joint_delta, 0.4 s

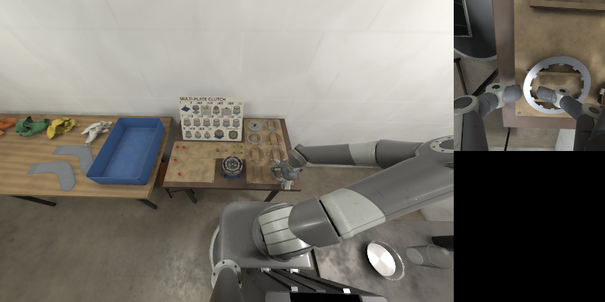R joints 76 57 50 135 -101 46 35, 374 -163 17, 0 0 -100, 100 0 0, 20, tips 0 -23 158, 30 125 157, 0 21 160, -30 125 157. Torso joints 844. Camera 10 158 874, 55 1 -84, 3 -100 0

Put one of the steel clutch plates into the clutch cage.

R491510487497481497517499t500499500i500500500m500500500r500500501
